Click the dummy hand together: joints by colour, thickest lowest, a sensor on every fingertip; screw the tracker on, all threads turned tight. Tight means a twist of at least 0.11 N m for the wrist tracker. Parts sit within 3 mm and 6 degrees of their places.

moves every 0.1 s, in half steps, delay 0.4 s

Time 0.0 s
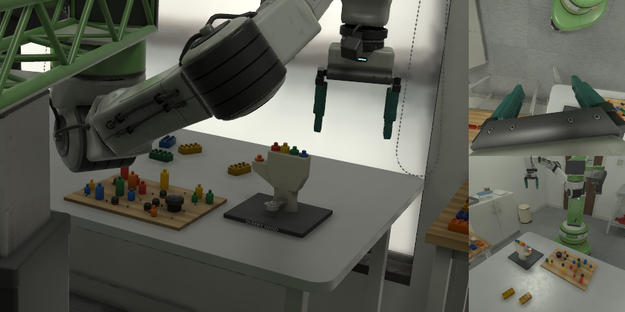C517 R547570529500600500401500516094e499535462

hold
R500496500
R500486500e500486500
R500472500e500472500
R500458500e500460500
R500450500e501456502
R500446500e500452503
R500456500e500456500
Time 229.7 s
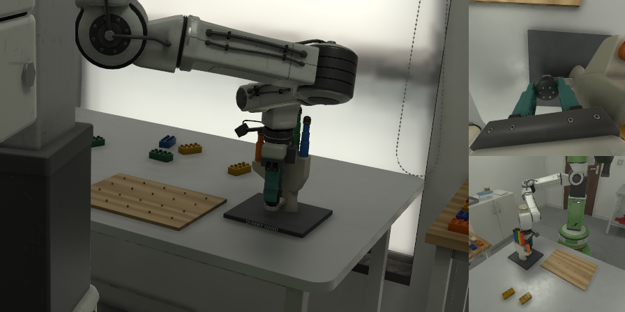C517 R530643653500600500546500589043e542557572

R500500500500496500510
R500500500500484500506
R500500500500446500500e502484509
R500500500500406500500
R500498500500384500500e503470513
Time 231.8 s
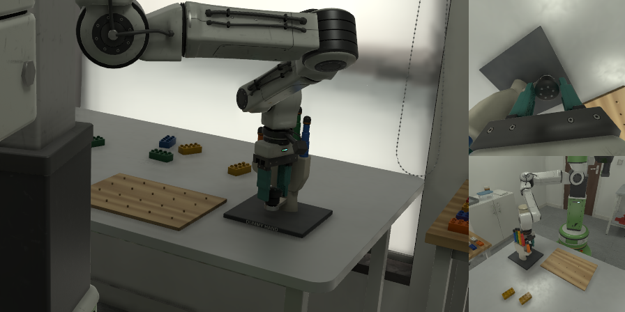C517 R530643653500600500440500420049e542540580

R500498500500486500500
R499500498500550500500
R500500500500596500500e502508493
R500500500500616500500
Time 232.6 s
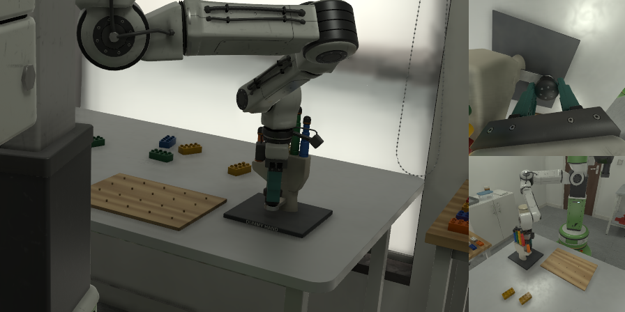C517 R530643653500600500475500403043e542539581

R498500501500620500500
R500500500500620500500e501520492
R500500500502622499500
R500500500502622499500e501522489
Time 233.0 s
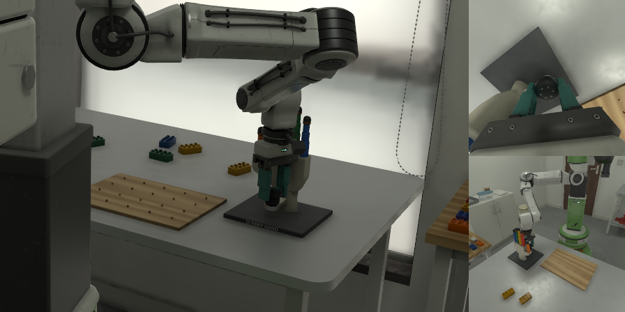C517 R530643653500600500410500457043e542542579

R500500500500620500500
R500500500500620500500e499522493
R500500500500622500500
R500500500500622500500e500522490
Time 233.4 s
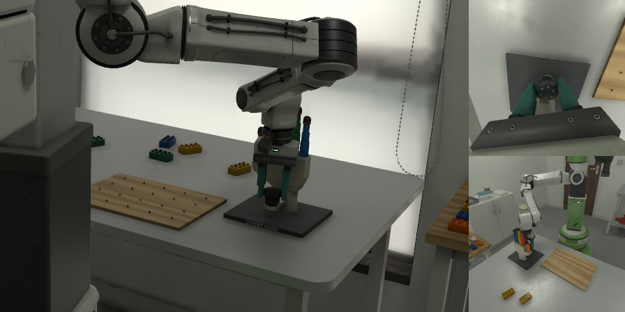C517 R530643653500600500409500542043e542547576

R500500500500620500500
R500500500500620500500e498524491
R500500500500612500500
R500500500500574500500
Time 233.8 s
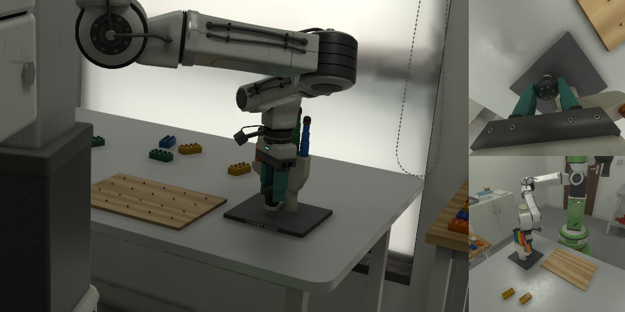C517 R530643653500600500473500596043e542552574

hold
hold
hold
hold
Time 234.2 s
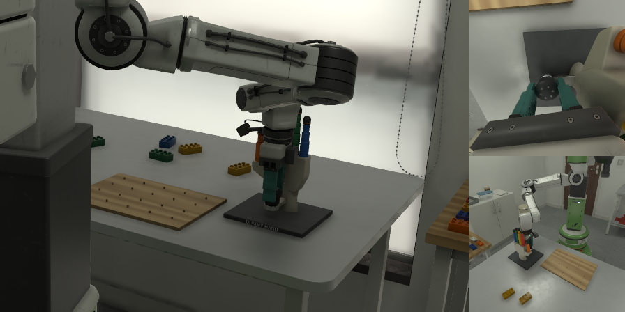C517 R530643653500600500551500586043e542557572

hold
R500502500
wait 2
R499502498500496500510
R500502500500486500506
R500502500500446500500e502482509
R500502500500404500500
R499502498500382500500
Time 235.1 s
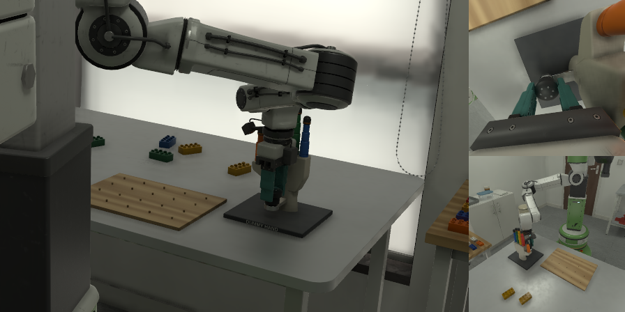C517 R530643653500600500556500583043e542557572

R497498500500380500500e502474512
R500498500500380500500
R500498500500380500500e501468514
R500500500500380500500
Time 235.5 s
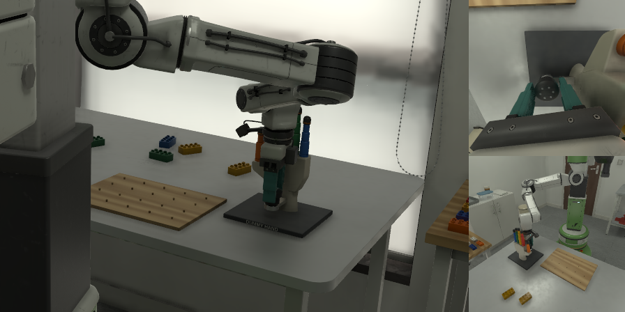C517 R530643653500600500512500599049e542554573

R500498500500378500500e500472513
R500500500500378500500
R500500500500380500500
R500500500500380500500e499482511
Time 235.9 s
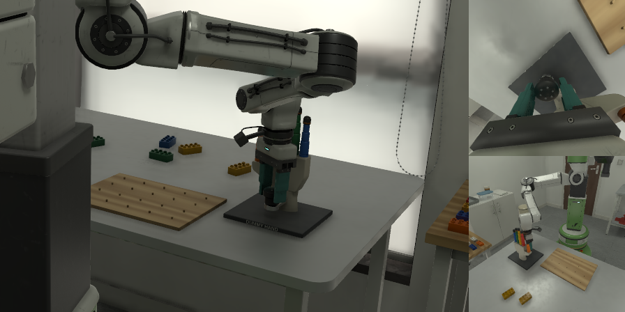C517 R530643653500600500432500573049e542548576

R500498500500380500500
R500498500500378500500e497474513
R500498500500378500500
R500500500500380500500
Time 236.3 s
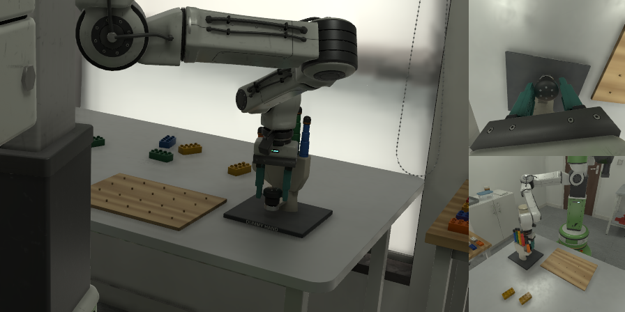C517 R530643653500600500400500495049e542544578

R499502498500380500500
R500498500500380500500e498480510
R500498500500388500491
R500498500502430499500
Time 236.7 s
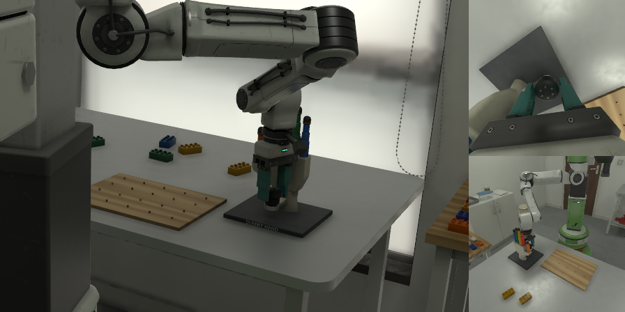C517 R530643653500600500440500420049e542540580

R499500498500486500500
R500500500500550500500e500502500
R501500502500596500500
R500500500500616500500e504516492
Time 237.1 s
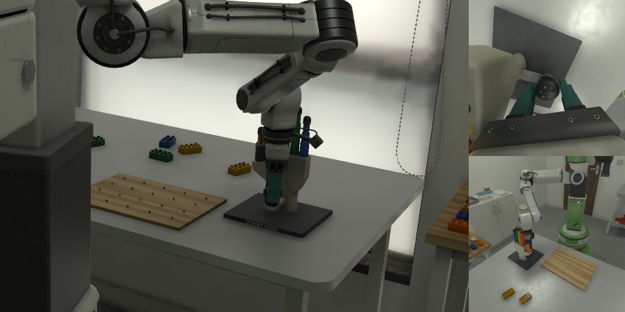C517 R530643653500600500516500401049e541537582

R500500500500620500500
R500500500500620500497e502518493
R500500500500622500500
R500500497500622500500e502516493
